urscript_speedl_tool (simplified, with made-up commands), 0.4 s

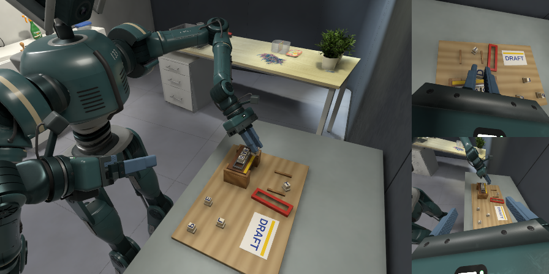R -163 332 357, 56 44 70, 82 -37 -43, 110. L 143 530 619, 51 70 -50, -67 -5 -74, 17. Base. Camera 675, -2 61 79, 100 4 0

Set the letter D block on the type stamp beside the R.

right: speedl(in_tool([0.000, 0.000, 0.000, 0.00, 0.00, 0.00]), a=5)
right: rq_move(0)
left: speedl(in_tool([-0.010, 0.021, -0.012, 0.48, 0.00, -0.52]), a=5)
left: rq_move(255)
set_base([0.000, 0.000, 0.000])
